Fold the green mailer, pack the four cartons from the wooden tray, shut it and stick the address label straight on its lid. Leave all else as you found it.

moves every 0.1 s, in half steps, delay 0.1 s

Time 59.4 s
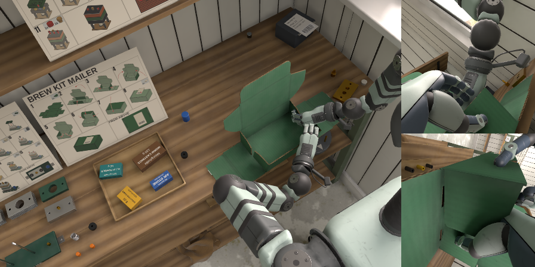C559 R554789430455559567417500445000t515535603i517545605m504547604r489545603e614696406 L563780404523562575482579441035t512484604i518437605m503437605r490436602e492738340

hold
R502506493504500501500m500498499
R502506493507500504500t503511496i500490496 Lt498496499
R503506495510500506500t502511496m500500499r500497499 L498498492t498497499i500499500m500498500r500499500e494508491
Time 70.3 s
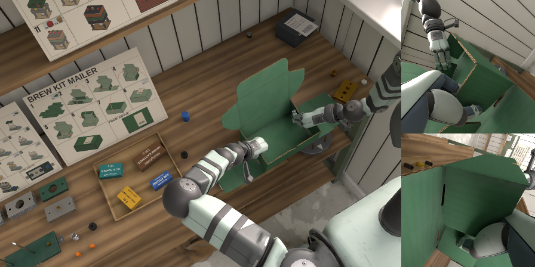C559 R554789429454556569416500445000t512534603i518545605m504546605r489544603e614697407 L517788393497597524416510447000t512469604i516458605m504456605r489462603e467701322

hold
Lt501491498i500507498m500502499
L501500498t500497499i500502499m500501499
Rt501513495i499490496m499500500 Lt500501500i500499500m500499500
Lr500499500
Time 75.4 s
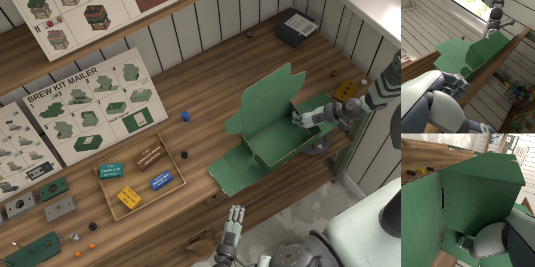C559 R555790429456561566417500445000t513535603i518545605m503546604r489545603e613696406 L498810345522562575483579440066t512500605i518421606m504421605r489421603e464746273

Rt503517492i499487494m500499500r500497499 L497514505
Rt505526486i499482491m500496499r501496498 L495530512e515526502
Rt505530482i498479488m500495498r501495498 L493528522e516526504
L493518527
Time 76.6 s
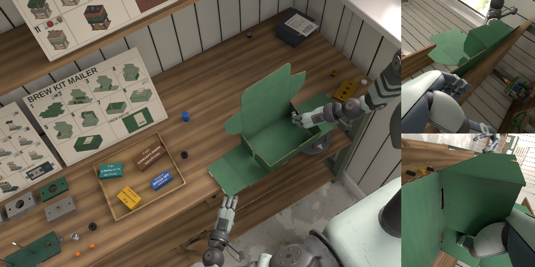C559 R555790429456561566417500444000t513536603i517545605m503546604r489544603e613695406 L493812356523564573481577439066t512500605i518421605m504421605r489421603e464747278

L498468501494508502500
Rm501496499 L499466502495508503500t500499500i500501500m500501500r500501500
L497458503493514506500t501495500i500502500
L495448505490522509500t501488501i500506501m500504500r500502500
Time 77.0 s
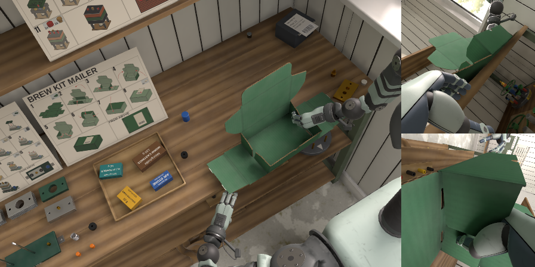C559 R555790429456561566417500444000t513536603i517546605m503546605r489544603e613696406 L492805357526568569475574437065t512500605i518422605m504422605r489421602e460738277

L496442509488528511500t501478499i500512500m500507499
L499440513488530516500t500502500i500500499m500501500
Ri499477487m500497499 L502442516488532518500i500496499
L503446518488530518500t500508500i500499500m500502501r500506500
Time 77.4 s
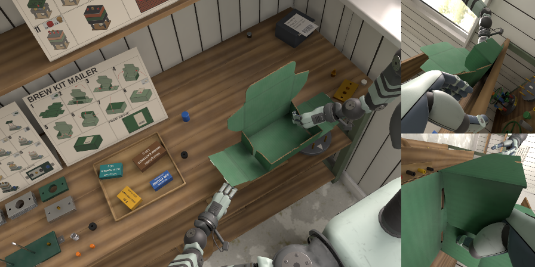C559 R555790429456561566417500444000t514536603i517546605m504545605r489543603e613696406 L491793358532576556454565439048t513488605i518428605m504426605r489423602e456723273

L504448522488530518500t500504499i500499500m499500500r500502500
L506450523489530520500t500502500i500499500m499498500r500500499
L509452525489528521500t500503500r500498500
L510456524489526520500m500496500
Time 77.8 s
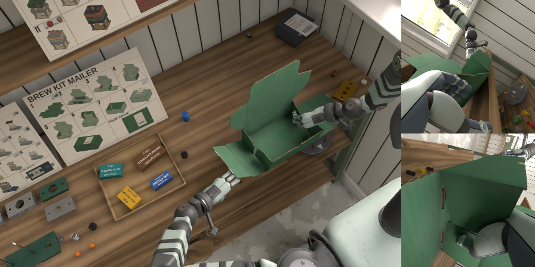C559 R555790429456561566417500444000t514536603i517546605m504545605r490542603e613696406 L492782362531585542433551447058t513496605i518425605m503426606r489425602e454711275

L508472514493516512500
Ri498476486m500499500r500498499 Lm500498499
hold
R502508499
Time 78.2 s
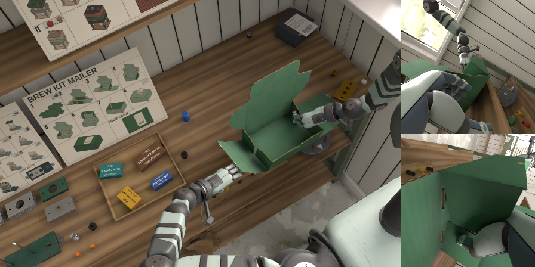C559 R555790429456561566417500444000t514536603i518546605m504545605r489542603e613696406 L493778364528589536424544452060t513497605i518424605m503424605r489424602e454705279

hold
L503496505501500502500
L509484520498502507500
L516470537497502513500m501500500
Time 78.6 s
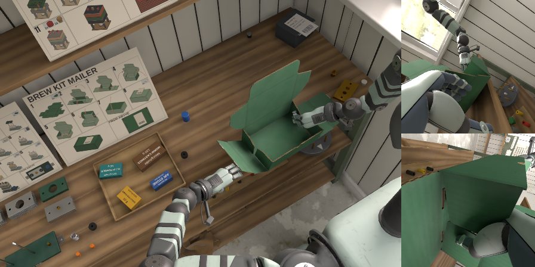C559 R555790429456561566417500445000t514536603i518546605m504545605r489542603e613696406 L493777365528589535424543452061t513497605i518424605m503423605r489424602e454705280

L522464546498500515500
L525466547498500515500
Rt503529482 L527470547496502516500
L529472546497500513500m499500501
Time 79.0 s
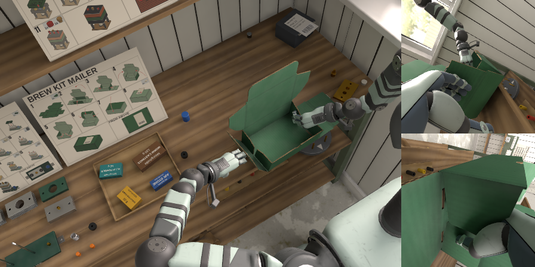C559 R555790429456561566417500444000t514536603i518546605m504545605r489543603e613696406 L497770375518593533419533452061t513497605i518424605m504424605r489424602e455698288

L533480545498500509500
L536486544497500505500
L538488535
L542490524502500499500r500499500e507504527
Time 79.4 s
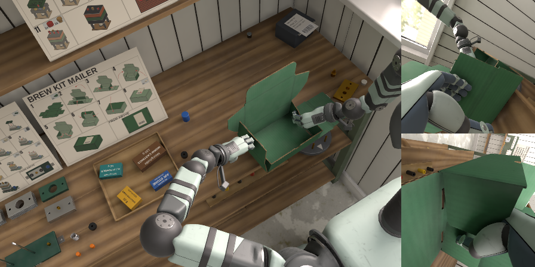C559 R555790429456561566417500444000t514536603i518546605m504546606r489543603e613696406 L504766385512594531417527451060t513497605i518424605m503425606r489424602e458693299

L542494520
L538502519t500501500i500499500m500498499
L537512521501500502500
Rt503529482i498475485m500499499 L537522521499498502500
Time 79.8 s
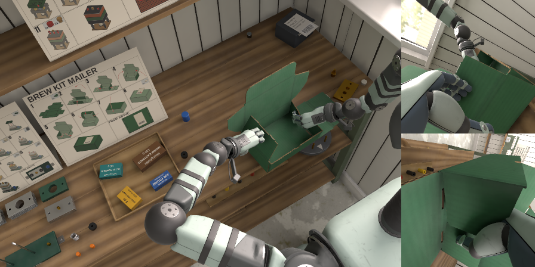C559 R555790429456561566417500444000t514536603i518546605m504546606r489543603e613696406 L512766390513594532417528451059t513498605i518427605m503424605r489423602e460693306

L534528520495498505500i500494500
L532534519492498510500m500501501
L527536516490496517500i500494500
L524538512489496520500i500499500m500502501r500501500
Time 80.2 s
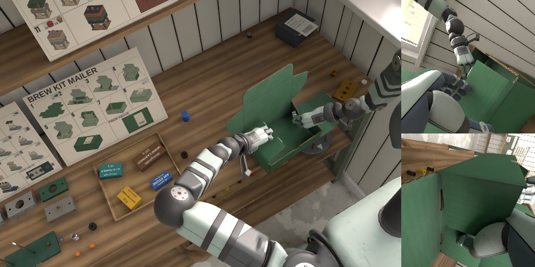C559 R555790429456561566417500445000t514536603i517546605m504546605r489544603e613696406 L519773394507596528417521449061t513498605i517425606m503423605r489423602e464694315

L517542508488496518500t500498500m500501500r500502500
L509544502491496515500t500489500i500507500m500503499r500503500
L502538499496498509500t501478499i500512500m500506499
L499530496t501475497i500514499m500507499r500505500
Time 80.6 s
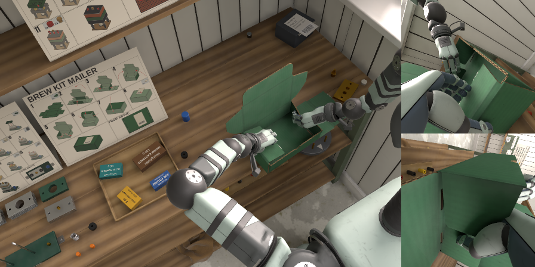C559 R555790429456561566417500445000t513536603i517546605m504546605r489544603e613695406 L522782395495598521416507446056t512494605i517426606m503426605r489426602e470694325

L497526497500500500500t503467493i500518498m500508499
L497524497
L497520497t504470490i500520495m500513498r500503500
L497516497i500518495m500512498r500506500
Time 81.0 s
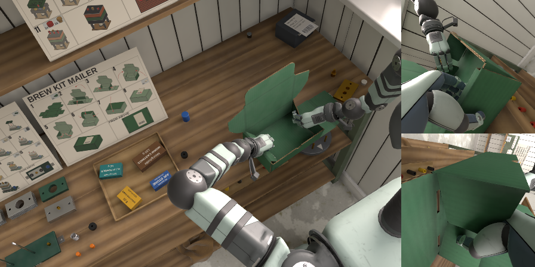C559 R555790429456561566417500445000t514537602i517546605m504546605r489543603e613696406 L520787394494598520417506445027t512477603i517439605m503434604r489430602e471697326

L498508501503502495500r500509500
L497500505504502493500t503480493i500513496m500508499r500511500
Rm500500501 L500498506i499513496r500511500e492516494
Li499514496m500506500r500509500e495512497
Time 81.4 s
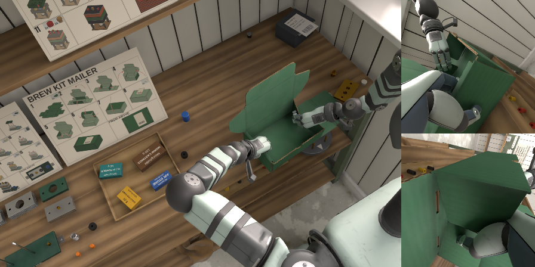C559 R555790429456561566417500445000t514537602i517546605m504546605r489543603e613696406 L519788394496598522416509446010t513469601i518447603m503446603r489440603e469699325

Lt501487496i499509497m501504499
Rt502527484i499476486m500492494r500500501 L502500506t500494499i500505499m501501500
Li500506498
Ri499475485m500495496r500499500 L499502504501500502500t502483494i500512496m500504499
R500506494502498501500t502528483m501497498r500501500 L499502502499498502500t502478491i500513495m500505498
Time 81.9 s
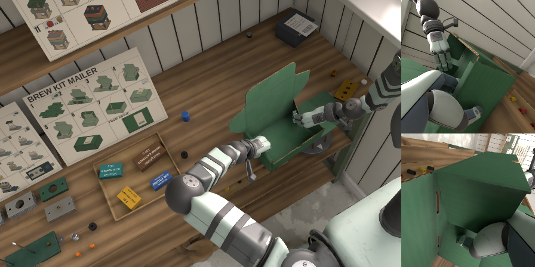C559 R555790429456561566416500445000t513537602i517546605m503545604r489543604e613696406 L519788394496598522416509446011t513471602i517448604m504447604r489447603e469700324

L496500501497496505500t502476489i499516494m500508497r500501500
R500506494502500501500 Lr500504500
Rt503527484i499476486m500498499r501494497 L498500501503500497500t502478490m500508497
R500508494505498503500 L498498501508502490500
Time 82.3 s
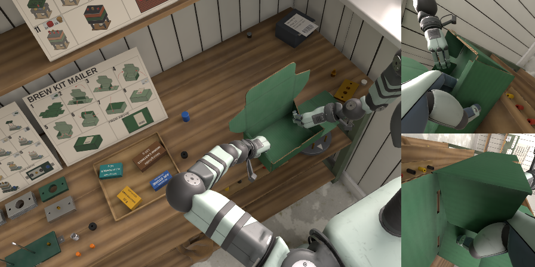C559 R555790429456560567416500445000t513537602i517546605m503545604r489544604e613696406 L518788394493598520417505445004t513467602i517451603m504450603r489448603e469699325

Rm500497499r501497499 L496498501509504487500r501506498
L496496501509504487500m500507497r501507497
L496496501509502487500i501514495
L496496499511502487500
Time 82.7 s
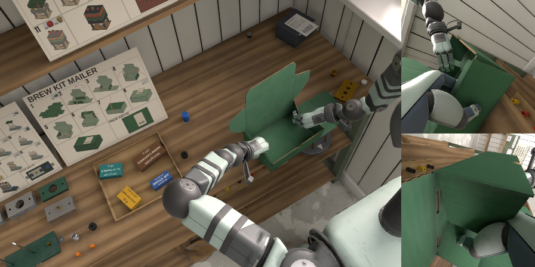C559 R555790429456559567416500445000t514537602i517546605m503545605r489542603e614697406 L518788394502597525416515447004t513467602i516451604m503450603r489450603e467702322

L496494499511502487500
L496494499509502487500
L496494499506502492500t501480491m501508496
hold
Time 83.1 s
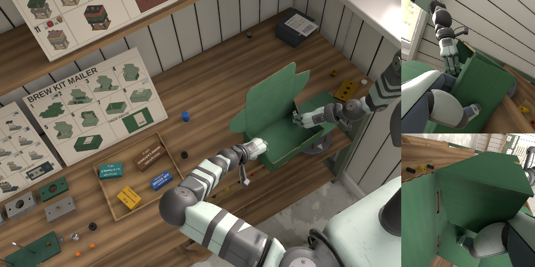C559 R555790429456559567416500445000t514537602i517546605m503545605r490543603e614697406 L518788394511595531417526450004t514467602i519451605m503450604r489450603e464706318

L498496501
hold
Lt501481491i497514493m500509495
hold
Rt502528483i499475485m500498499r500498499
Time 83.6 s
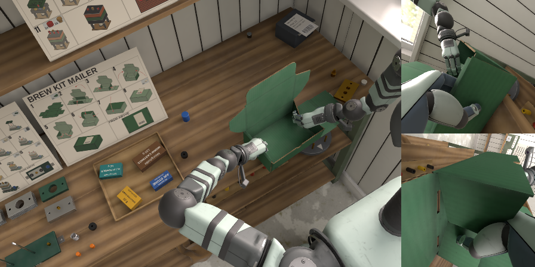C559 R555790429456559567416500445000t514537602i517546605m503545605r490542603e614697406 L518787394513594531417527451004t514467602i519451605m504450604r489450603e464706318

L498500501497498505500
L498504501493496512500
L498504501492494517500
L498508499490494517500
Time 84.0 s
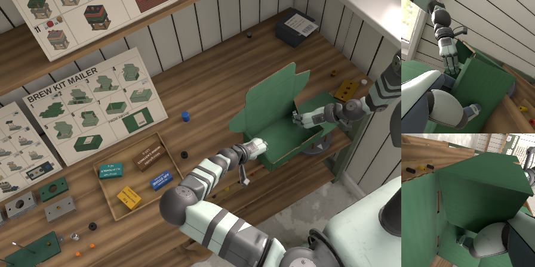C559 R555790429456559567416500445000t514537602i517546605m503545605r489543603e614697406 L518788394508595529416522450004t513467602i516451604m504450603r489450603e465704319

L496512499490494515500t501482492m500510494
L495514497490494515500
L493518498488494518500
Rm501499500r500499499 L493520496488494516500
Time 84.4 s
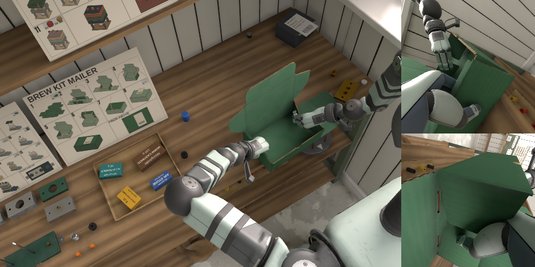C559 R555790429456559567416500445000t514537602i517546605m503545605r489543603e613697406 L518788394496597522416509446004t513467602i516451604m504451602r489451602e468699323

L490520494492496510500i501512495
L490520494495498505500
Rr501497499 Lt504476488i501512495m500504500r501504499
hold
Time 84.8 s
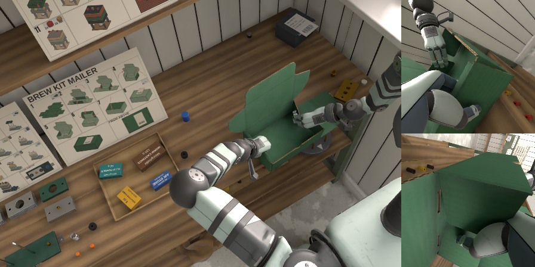C559 R555790429456559567416500445000t513537602i517546605m504546605r489543603e613697406 L518788394489598518417501444004t513468602i516452603m504451602r489451602e471697327

hold
hold
L490522494
L488524493
hold
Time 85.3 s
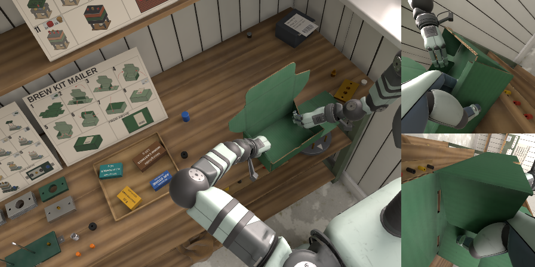C559 R555790429456559567416500445000t513537602i517546605m504546605r490543603e613697406 L518788394489598518417501444004t513467602i517451604m504450603r490450602e471697327

L487524491
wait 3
L485526491
L485526490
L485528490
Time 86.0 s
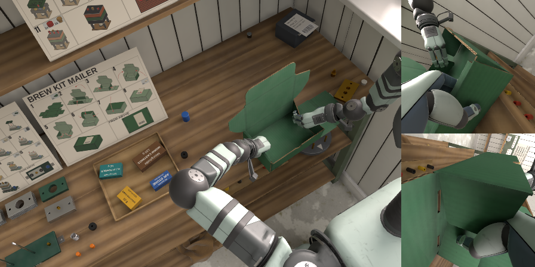C559 R555790429456559567416500445000t513537602i517546605m504546605r490543603e613697406 L518788394489598519417501444004t513466602i517451604m504450604r490450603e471697326

L483528490
hold
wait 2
R503508497507498502500 L487528491491496506500
R506510498509498504500 L490528492488496511500
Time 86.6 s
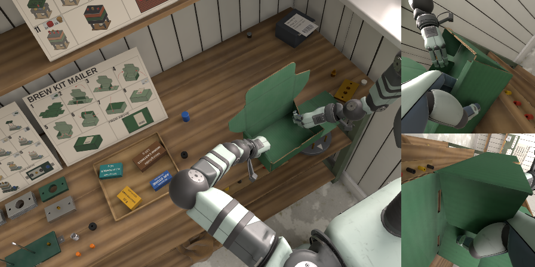C559 R555790429456559567416500445000t513537602i517546605m504546605r490543603e613697406 L517788394489598519417502445004t513466602i517450604m504449604r490449603e471697326

R508510500508500506500 L490526492488496516500
R511512501508500506500 L492526494486494516500
R513514501510498506500 L492526494485494514500
R513516501510498506500 L495526495487496514500
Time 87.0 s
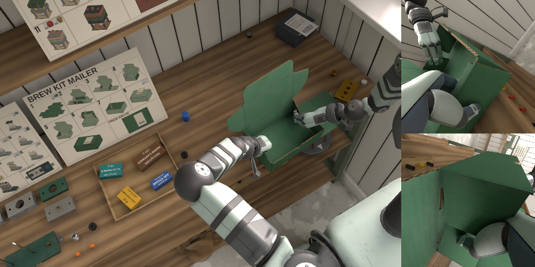C559 R556789430455556569416500445000t513537602i517546605m504546606r489544604e615698407 L518789394481597513418491443004t513466602i517450604m504450604r490450603e475694330

Rt504526485i499481491m500492495r501493496 L495524495488496516500
L495524495487496514500
L495524495490496509500
L492522494e502516506
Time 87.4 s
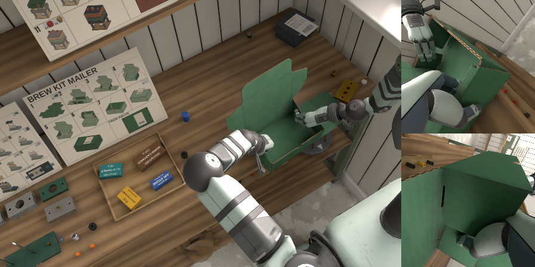C559 R557789430454555570416500445000t514537602i518546605m504546605r489544604e615699407 L518789394472596506421481442004t513468602i517452603m504451603r490451602e480691335

hold
hold
hold
L492524494499500496500t502481491i500509497m500503499r500503499
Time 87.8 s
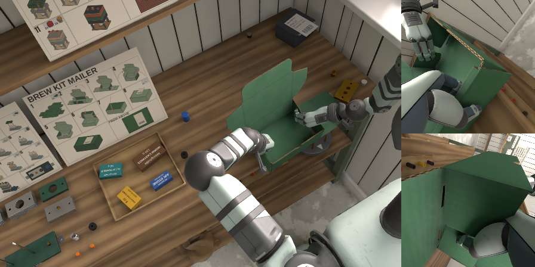C559 R557789430454555570416500445000t514537602i518546605m503546605r489544603e615698407 L518789394471595505421479442004t513468603i517452603m504451603r490451602e481692335

L494524493501502489500t502485494i500506499m500502500
L494524493502502485500t501488495i500504499m500500501r500502499
L497522495502502485500t501490497i500503500
L499516496505504486500t501493497i500503499r500501500
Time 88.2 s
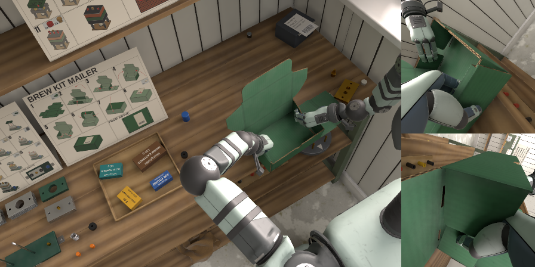C559 R557789430454555570417500445000t514537602i518546605m503546605r489544603e615698407 L518790394478597508419487443005t513469603i517452604m504451604r490452602e477694332

L501514496505504486500t501494498i500502499
L501514498501502489500t501494498i500502499m500500499
L501516498498500494500t501495499i500501500
L501516498497500495500
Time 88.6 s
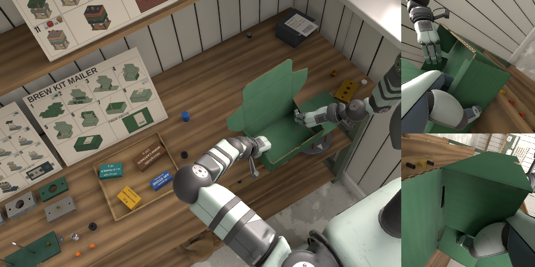C559 R557789430454555570417500445000t514537602i518546605m503546605r489544603e616698407 L518791394488598513417497444006t513470603i517451603m504451604r490451602e473698329

L503516497t501494499i500503500m500501501
R508518500 L504516499499500496500
L504514499499500496500
Lt501493498i500503499m500501500
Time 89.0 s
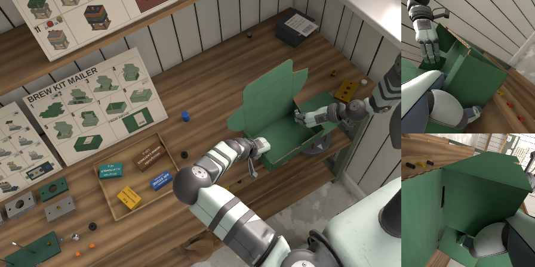C559 R557789430454555570417500445000t514537602i518546605m503546605r489544603e616698407 L518793394491599512417499444006t513470603i517452604m504451604r490451602e473700330

hold
hold
R507518502t502520490i499485493m500495497r501494497 Lt502493498
R506518507t501514494i499488495m500497498r501495498
R506518507t500510496i499491496m500498498
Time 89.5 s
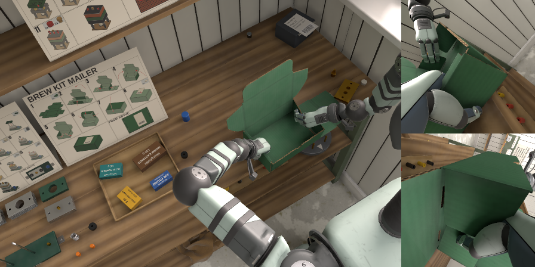C559 R557789430454555570417500445000t514536603i518546605m503546605r489544603e616698407 L518794394492599512417500444006t513470603i517452604m504451604r490451602e473701329

R504518509t500508497i498493497m500499499r501496498
R503520512t500506498
R504520514t500505499i499495498m500499500
R503518512t500504499
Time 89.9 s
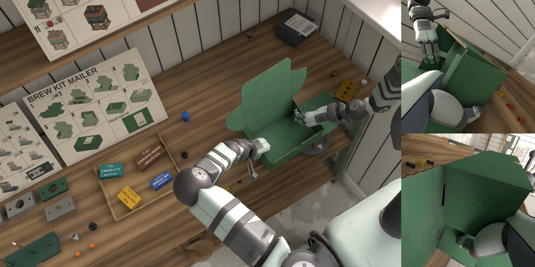C559 R556789431454555570417500445000t513535603i518546605m503546604r489544603e616699407 L518794394492599512417500444006t513470603i517452604m504451604r490451602e473701330

Rt500504499i500496499r500497499
Rt500504499m501500500
Rt500503499i500497499 Li500503499
Rr501497499
